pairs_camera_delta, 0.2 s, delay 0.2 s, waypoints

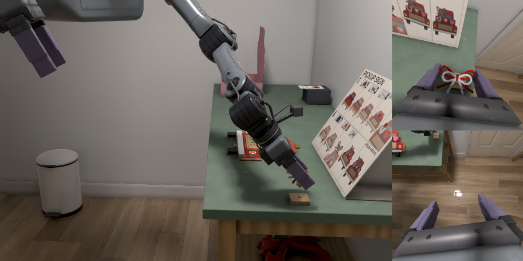R -249 -115 683, 43 84 33, 16 28 -95, 94. L 260 108 964, 67 72 18, -6 29 -95, 78. Camera 456, 0 -95 -30

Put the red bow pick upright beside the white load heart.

R: position x=+0 y=+0 z=+0 rotation rx=+0.0 ry=+0.7 rz=+0.2 | L: position x=+14 y=-35 z=+80 rotation rx=+0.5 ry=+0.4 rz=+0.2 grip=-10
